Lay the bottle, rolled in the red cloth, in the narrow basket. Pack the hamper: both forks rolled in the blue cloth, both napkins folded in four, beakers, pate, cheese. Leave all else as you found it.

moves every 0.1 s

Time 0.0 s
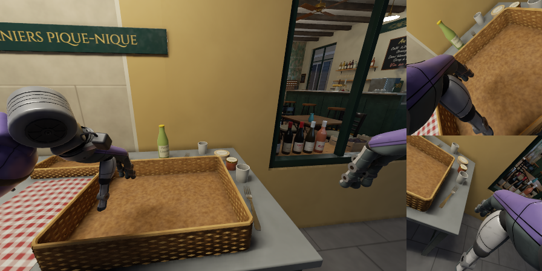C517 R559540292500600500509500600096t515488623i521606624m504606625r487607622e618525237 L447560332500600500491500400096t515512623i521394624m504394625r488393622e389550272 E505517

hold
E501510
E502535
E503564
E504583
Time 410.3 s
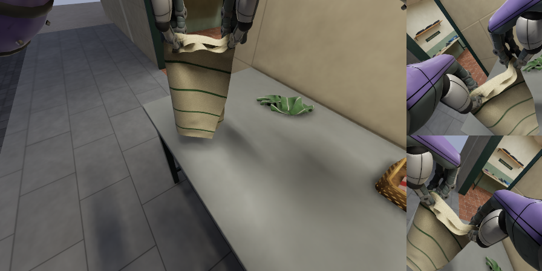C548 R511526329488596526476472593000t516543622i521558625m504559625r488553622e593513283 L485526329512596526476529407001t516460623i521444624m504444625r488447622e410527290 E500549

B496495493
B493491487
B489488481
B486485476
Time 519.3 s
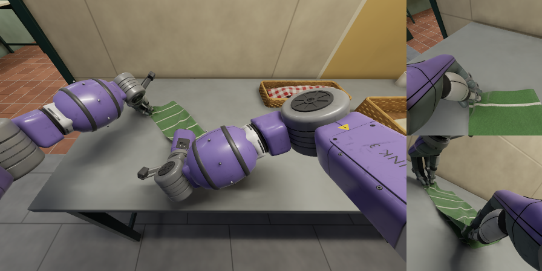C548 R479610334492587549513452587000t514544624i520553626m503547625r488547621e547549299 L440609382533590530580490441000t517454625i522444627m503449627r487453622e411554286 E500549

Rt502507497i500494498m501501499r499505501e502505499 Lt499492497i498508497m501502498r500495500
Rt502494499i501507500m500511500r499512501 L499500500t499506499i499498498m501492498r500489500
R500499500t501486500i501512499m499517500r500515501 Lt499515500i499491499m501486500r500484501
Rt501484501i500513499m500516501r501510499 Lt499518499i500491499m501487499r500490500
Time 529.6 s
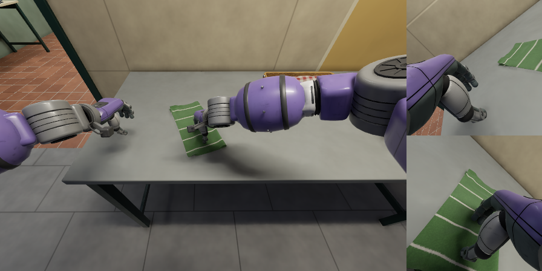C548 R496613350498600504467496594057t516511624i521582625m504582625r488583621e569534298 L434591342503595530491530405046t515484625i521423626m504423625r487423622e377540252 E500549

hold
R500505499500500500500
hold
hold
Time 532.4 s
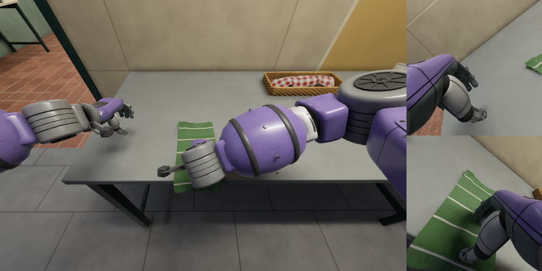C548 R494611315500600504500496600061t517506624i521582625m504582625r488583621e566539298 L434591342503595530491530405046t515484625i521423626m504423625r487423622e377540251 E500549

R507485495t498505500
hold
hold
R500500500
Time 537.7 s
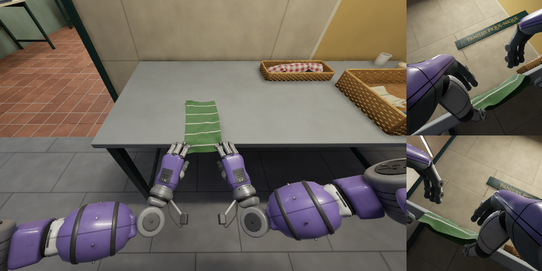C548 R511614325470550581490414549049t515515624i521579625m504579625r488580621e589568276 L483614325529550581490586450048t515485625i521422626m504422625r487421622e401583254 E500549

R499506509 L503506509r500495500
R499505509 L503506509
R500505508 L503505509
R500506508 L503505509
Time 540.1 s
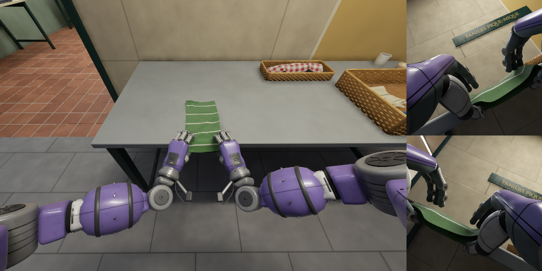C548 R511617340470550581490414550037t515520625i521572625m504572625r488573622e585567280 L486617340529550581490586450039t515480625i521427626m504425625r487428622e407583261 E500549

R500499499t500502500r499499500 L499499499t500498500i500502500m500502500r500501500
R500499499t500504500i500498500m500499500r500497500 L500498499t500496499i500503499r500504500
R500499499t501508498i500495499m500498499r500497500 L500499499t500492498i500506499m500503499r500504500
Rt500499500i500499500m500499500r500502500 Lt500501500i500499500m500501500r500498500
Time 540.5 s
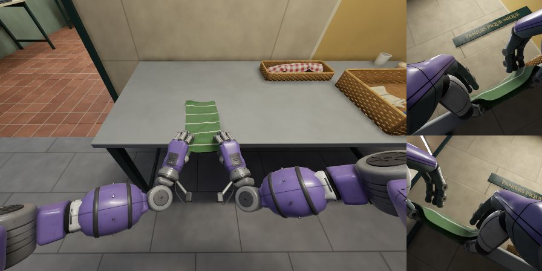C548 R511616340470550581490414550030t515525624i521570625m504571625r487568622e585567280 L486616340529550581490586450028t516474624i521432625m504429625r487432622e406583261 E500549

Rt500497500i500501500r500503500
Rt499496501m500501501
hold
Rr500499500 Lr500501500
R500499500t500505500i500496500m500495500r500495500 L500499499t500495500i500504500m500505500r500506500
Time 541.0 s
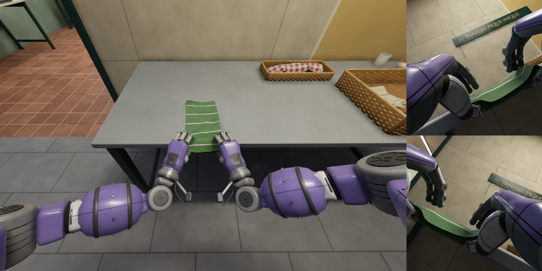C548 R511616340470550581490414550033t515523624i521571625m504571625r487571622e585567280 L486616340529550581490586450033t515477624i521429625m504429625r487429622e406583261 E500549

R501499499
R501498498t500505500i500496500m500495500r500495500 L500499498i500504500m500505500r500506500
Rt500504500i500496500m500496500r500497500 L499499498t500496500i500504500m500504500
R500499499t500502500i500499500m500499500r500495500 L499499498i500501500m500501500r500504500
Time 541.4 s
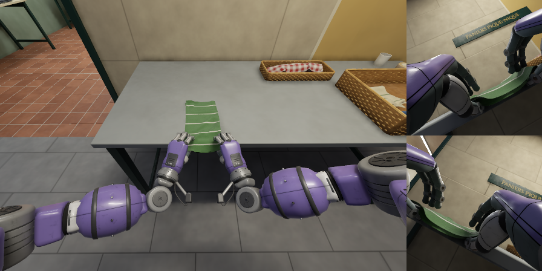C548 R511615339470550581490414550021t515529624i521565625m504564625r487565622e586567279 L485615339529550581490586450021t516471624i521435625m504435625r487436622e406583260 E500549

R500499498t501508498i500496499m500497499r500495500 L500499499t500492498i500504499m500502499r500504500
R500499498t501514496i500493498m500496498r500496500 L500499499t499497500i500504500m500505500
R500499498t501514496i499492498m500495498e500498502 L500498498t499497500
R500499498r500498500e500497502 L500499498i500503500
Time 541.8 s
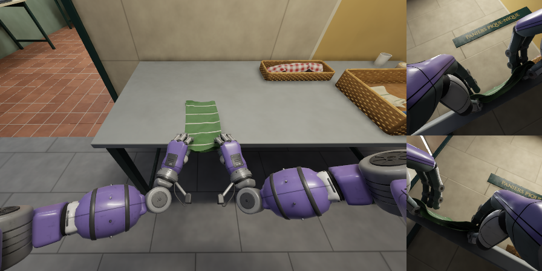C548 R511615338470550581490414549002t516542621i521558623m504560624r487560622e586566279 L485615338529550581490586450012t515467624i521439625m504440625r487440622e405583260 E500549

R500499498i500497500m500497500r500498500 L500499498t500498500i500501500m500501500r500504500
R501500498t500503499r500498500 L500500498t501493498i500504499m500502499r500505500
R501501498i500497499m500498500r500498500 L500501498t500497500i500504500m500505500r500506500
R500501498t500504499i500496499m500497500r500498500 L500501498t500498501r500506500
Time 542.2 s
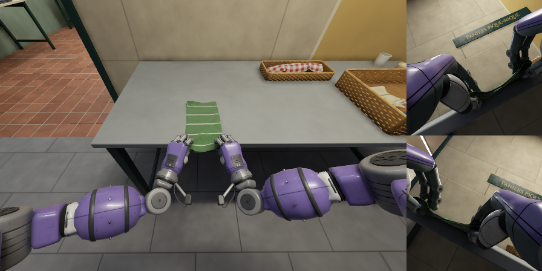C548 R511615338470550581490414549000t516543621i521557624m504558624r487557622e586566279 L485615338529550581490586450004t515462623i521443625m504443625r487445622e405583260 E500549

Rr500498500 Lt500500501i500503500m500504500r500506500
R500501499t500505499 L500501499t500497501i500504501m500505500r500506499
Ri500495499m500497499r500498500 Lt500496500m500505500r500505499
Rt500506498 Lt500495500i500505500m500505500
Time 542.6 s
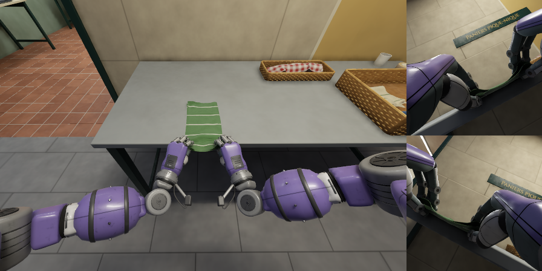C548 R511615337470550581490414549000t516543621i521557624m504557624r487555622e586566279 L485615337529550582490586450000t515462625i521445626m504447626r487452622e405583259 E500549

Ri499494498m500496499r500498500 Lt500493499i500508498m500506499
Rt500507498 Lt500492499m500502499
Lt500492497i499505498m500504498
Ri500494498r500499500 Lt501485495i498508497m501506497
Ri500493498m500496498 Lt501487495r501501500
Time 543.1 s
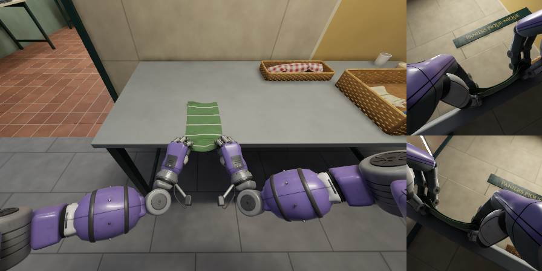C548 R511615337470550581490414549000t516544622i521557625m504557625r487553622e586566279 L485615337529550582490586450000t515462625i521447626m504447627r487453621e405583259 E500549

Rt501507497 Lt501488497i499507498
hold
Lt501488496
Lt501486495i500508497
R500495501 L500497501t501488496
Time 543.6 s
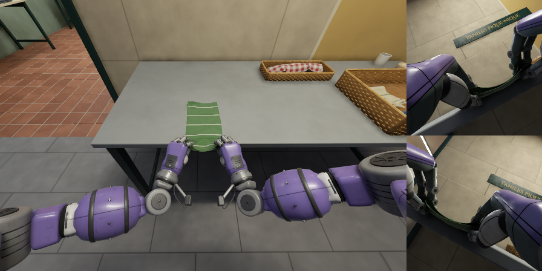C548 R511615337470550581490414549000t516543622i521557625m504557625r487553622e586566279 L485615337529550582490586450000t515462626i521447626m504448627r488453622e405583259 E500549

R500490501 L500491501t501486495
R500487502 L500487502t501485495i499509497m500506497
R500486501 L500486502t501484495e495493504
R500486501 L499487501t501483494i498510496m500506497r500501499
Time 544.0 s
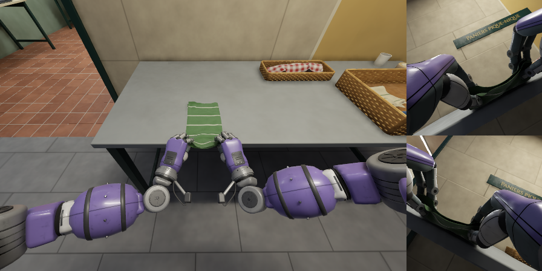C548 R511610338470550581490414550000t516543622i521557625m504555624r487553622e588564279 L485610338529551581490586450000t515462625i522447626m504449626r488454621e404581260 E500549

R500487502 L500487501t501482494i498511496
R500491501 L500490501t501481493m501506497
Lt502481493i499512495
Lt502480493m501505498
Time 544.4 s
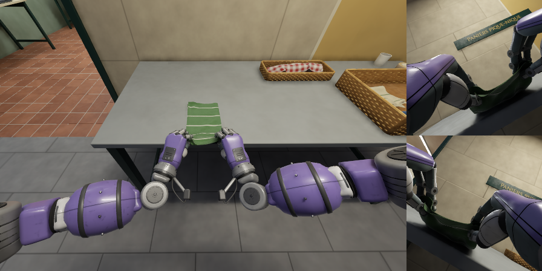C548 R511606338470550581490414550000t516543622i521557625m504555624r487553622e590562279 L485606338529551581490586450000t515460625i521447626m504451625r488455620e402579261 E500549

hold
Li499513495
R500499501e499497503 L500499500m500506497
R500491503498500500500e501491504 L500491502499500500500
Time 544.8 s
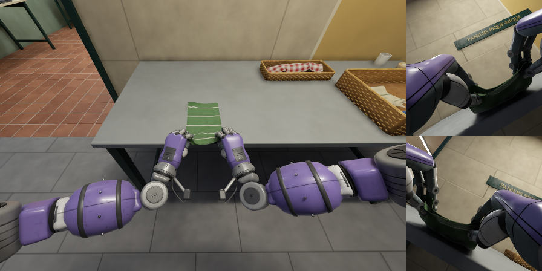C548 R511606338470550581490414550000t516543622i521557625m504555624r487553622e590561280 L485606338529551581490586450000t516459625i522446627m504450626r488455620e402579261 E500549

R499483505497500499500 L500483505497500501500
R500479505496501499500 L500479506496500501500
R500479506496501499500 L501479506496500501500
R500479506496501499500 L501479506496499501500
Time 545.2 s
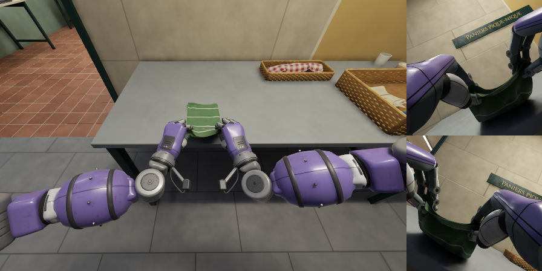C548 R511597341472555578489417555000t516543622i521557625m504555624r487553622e592555281 L485597341528555578489583445000t516459625i522446627m504450626r488455620e400576263 E500549

R500479506496500499500e505483503 L500479506496499501500e497487510
R500478506496500499500e504481504 L500478506497499501500
R500479506497501499500e504483503 L500479505497500501500
R499478505496501499500 L500478505496500501500
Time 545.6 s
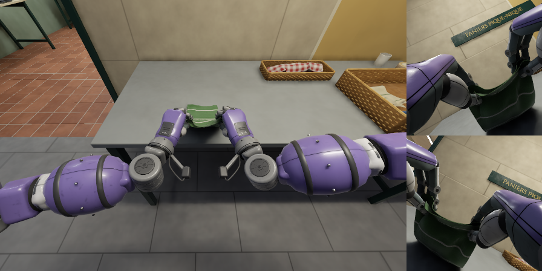C548 R511588343473560575488421560000t516543622i521557625m504555624r487553622e594548282 L485588343526560576489580441000t516459625i522446627m504450626r488455620e399570266 E500549

R499478504496500499500 L500477505496499501500
R500477504496500498500 L500477504495499502500
R501476504495500498500e504478501 L500476504495500502500
R500474504495500498500 L500475503495500502500
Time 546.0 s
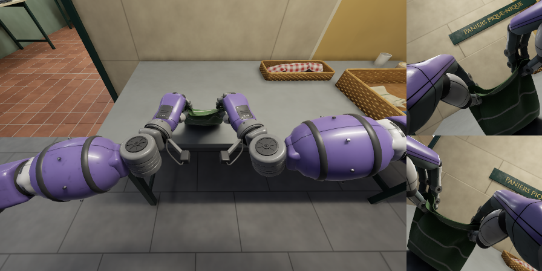C548 R511578345475566571486425565000t516543622i521557625m504555624r487553622e596540282 L485578345524566571487575435000t516459625i522446627m504450626r488455620e398564270 E500549

R499475502495500498500 L500475502495500502500e498480511
R500475502495500498500 L500474502495500502500e499478512
R500475502495500498500 L500475502494500502500
R500474502494500498500 L501474503494500502500
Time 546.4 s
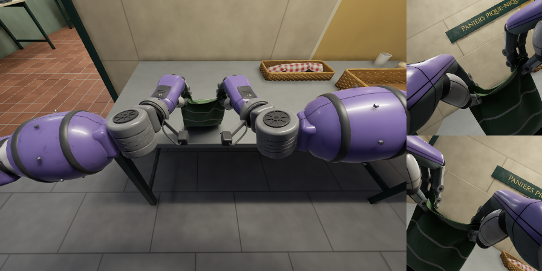C548 R511567345477572565484431571000t516543622i521557625m504555624r487553622e598531282 L485567345522572566485569429000t516459625i522446627m504450626r488455620e397556275 E500549

R500474502494500498500e499476499 L501474502495500502500
R500474502495500498500e498473499 L500474502495500501500
R499474502495500498500 L500474502494500501500
R499474502495500498500 L500474501494500502500
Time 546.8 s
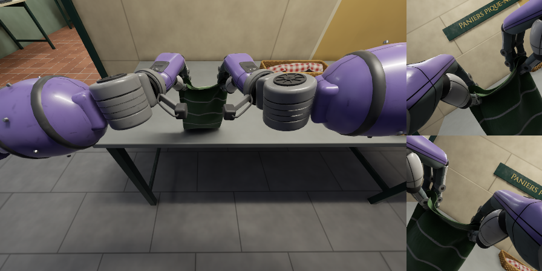C548 R511558346479577560482437575000t516543622i521557625m504555624r487553622e598520281 L485558346521577560484563424000t516459625i522446627m504450626r488455620e398548279 E500549

R500473501494500498500 L501473501495500502500
R500472500494500499500 L500472500495500502500e503476508
R500471499494501499500 L500472499494500502500e502475507
R500471498494500498500 L500471498494500501500e503476506
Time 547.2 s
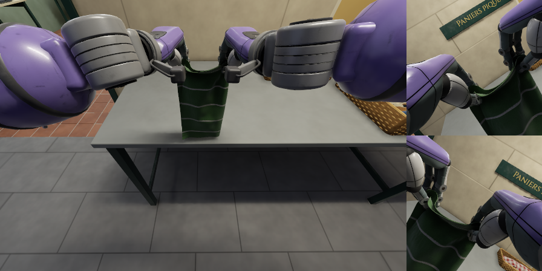C548 R511546346481582553482444581000t516543622i521557625m504555624r487553622e597511279 L485546346518582554482557420000t516459625i522446627m504450626r488455620e400538283 E500549

R500471498494500498500 L501471498494500501500
R500470498494500499500 L501470497494500502500
R500471497494500499500e495478493 L500470497494500502500
R500471497495501499500e495480494 L500471497494499501500
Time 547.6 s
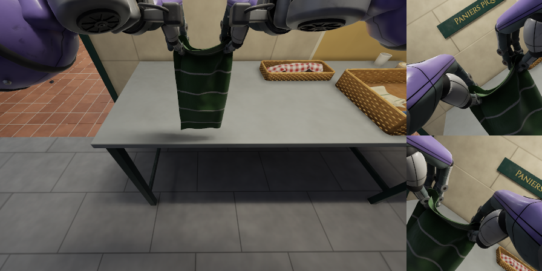C548 R511532344483588545480452586000t516543622i521557625m504555624r487553622e596501276 L485532344516588545481548414000t516459625i522446627m504450626r488455620e402529285 E500549

R499470497495501498500e495488498 L500470497494499501500
R499471498494500498500e495494501 L500471498494500501500
R500474498494500499500e495496502 L500473498495500501500
R500482498e497499502 L501482498497500501500
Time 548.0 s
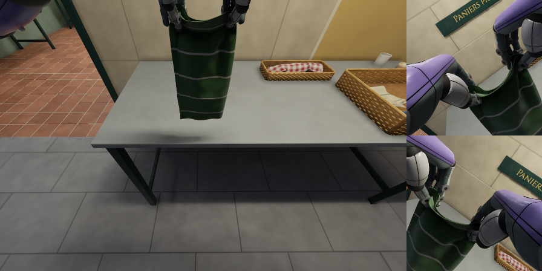C548 R511520343485591538480460589000t516543622i521557625m504555624r487553622e594497276 L485520343515591538481540411000t516459625i522446627m504450626r488455620e406520287 E500549

hold
hold
hold
hold
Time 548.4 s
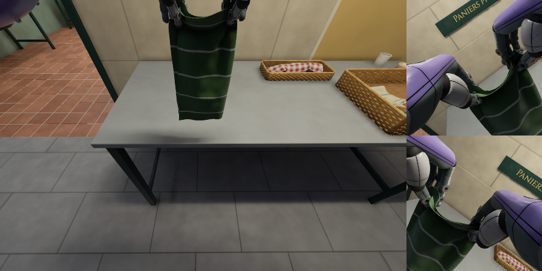C548 R511520343485591538480460589000t516543622i521557625m504555624r487553622e594497276 L486520343514592538481540410000t516459625i522446627m504450626r488455620e407518288 E500549

hold
hold
hold
hold
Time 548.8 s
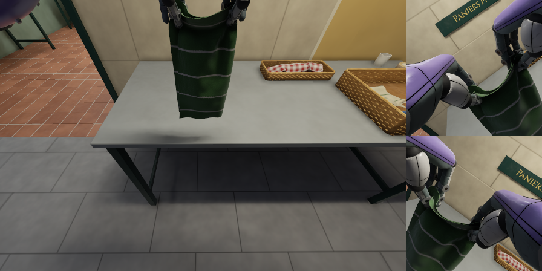C548 R511520343485591538480460589000t516543622i521557625m504555624r487553622e594497276 L486520343514592538481540410000t516459625i522446627m504450626r488455620e407519288 E500549

hold
hold
hold
hold
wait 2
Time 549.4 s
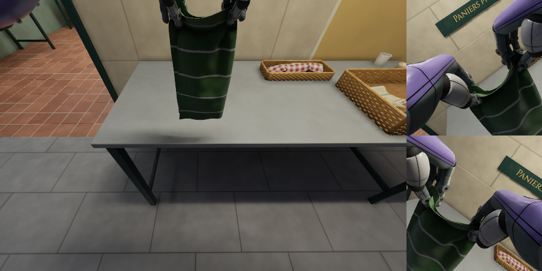C548 R511520343485591538480460589000t516543622i521557625m504555624r487553622e594497276 L486520343514592538481540410000t516459625i522446627m504450626r488455620e407519288 E500549

B501498500
B501497500
B501496500
B501494500
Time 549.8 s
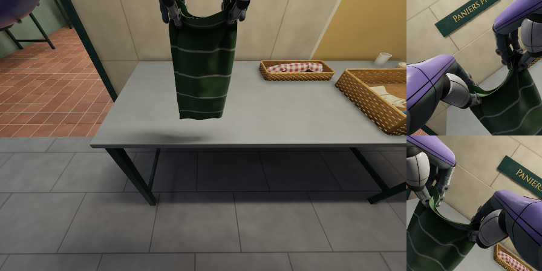C548 R511520343485591538480460589000t516543622i521557625m504555624r487553622e594497276 L486520343514592538481540410000t516459625i522446627m504450626r488455620e407519287 E500549

B502492500
B502491500
R501500501499500500500 B502490500
B503489500
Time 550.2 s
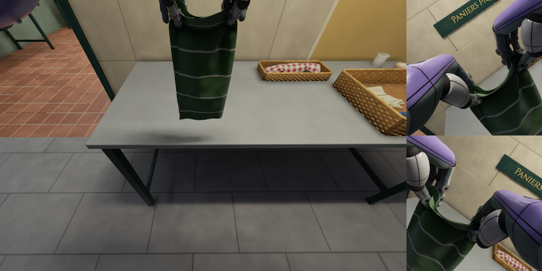C548 R511520343485592537480460590000t516543622i521557625m504555624r487553622e594497276 L486520343515592538481540410000t516459625i522446627m504450626r488455620e407519287 E500549

B503488500
L500500501 B503486500
B504484500
B504483500
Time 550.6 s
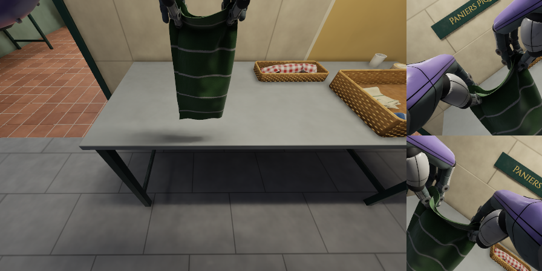C548 R511520343485592537480460590000t516543622i521557625m504555624r487553622e595497276 L486520343515591538481540410000t516459625i522446627m504450626r488455620e408519288 E500549

B504482500
B504481501
B505480501
B505478500
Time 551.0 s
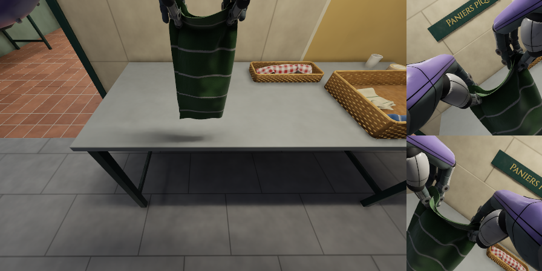C548 R511520343485592537480460590000t516543622i521557625m504555624r487553622e595497277 L486520343515591538481540410000t516459625i522446627m504450626r488455620e408519288 E500549

B505477500
B506476500
B506475500
B506473500
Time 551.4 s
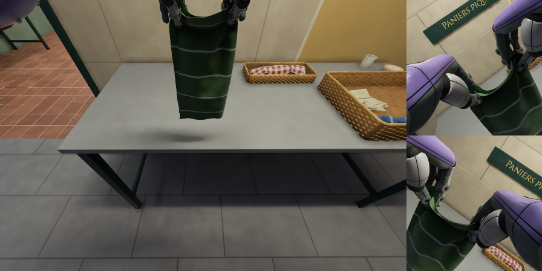C548 R511520343485592537480460590000t516543622i521557625m504555624r487553622e594497276 L486520343514591538481540410000t516459625i522446627m504450626r488455620e407519288 E500549

B506472500
B507471500
B507471500
B507469501
